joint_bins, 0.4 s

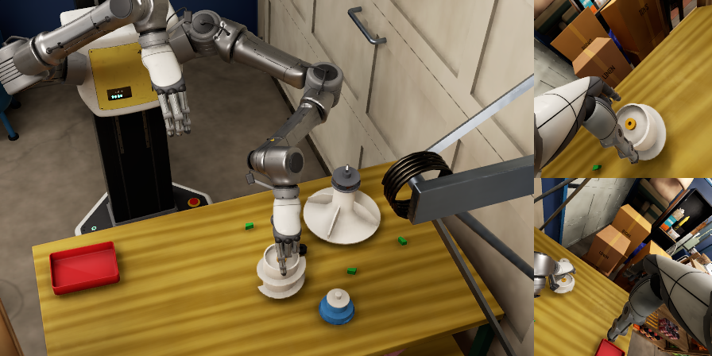R joints 118 39 -58 68 -100 102 -127, 615 12 527, 0 0 -100, 100 0 0, 104, tips 9 -10 133, 25 112 135, 7 113 135, -11 113 131. L joints 69 56 -65 98 59 -61 47, 759 212 131, 0 0 -100, -97 26 0, 73, tips 9 10 133, 16 -112 134, 7 -47 80, -11 -44 71. Torso joints 632. Base. Camera 1828 -244 1544, -66 26 -70, 35 94 1

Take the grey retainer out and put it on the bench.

128 128 128 128 128 128 128 255 128 128 128 128 128 128 128 128 128 128 128 128 130 138 132 136 135 125 125 141 130 118 129 128 136 129 128 128 128 128 128 128 128 128 128 128
